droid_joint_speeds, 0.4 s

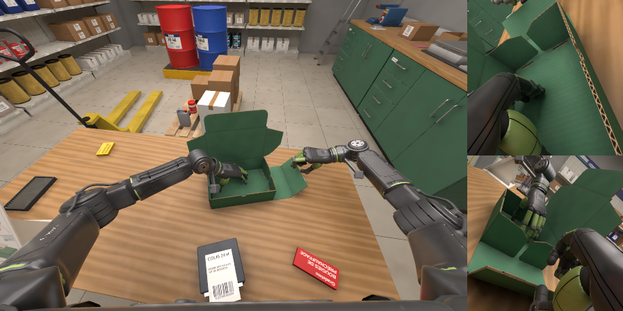R joints 46 44 -45 51 129 -84 -99, 504 -268 870, 4 52 -85, 7 85 52, 17, tips 17 25 107, 17 70 107, 6 43 74, -10 40 66, -22 39 60. L joints 52 26 -73 89 66 -50 -16, 468 -6 815, 2 -3 -100, -34 94 -4, 96, tips 15 12 122, 21 -104 125, 4 -105 126, -12 -107 122, -28 -104 102. Torso joints 446. Base. Head -1 48. Camera 98 -3 1414, 67 -1 -74, -2 -100 0

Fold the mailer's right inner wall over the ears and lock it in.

[0.13, -0.12, -0.05, -0.50, -0.18, -0.18, -0.27, 0.81, 0.000, -0.001, -0.005, 0.000, 0.000, 0.000, 0.000, 0.000, 0.000, 0.000, 0.000, 0.000, 0.000, 0.000, 0.000, 0.00, 0.00, 0.00, 0.00, 0.00, 0.00, 0.00, 0.09, 0.000, 0.000, 0.000, 0.000, 0.000, 0.000, 0.002, -0.003, 0.001, 0.000, 0.000, 0.000, 0.000, 0.000, 0.000, 0.000, 0.000, 0.000, 0.000, 0.00, 0.00]
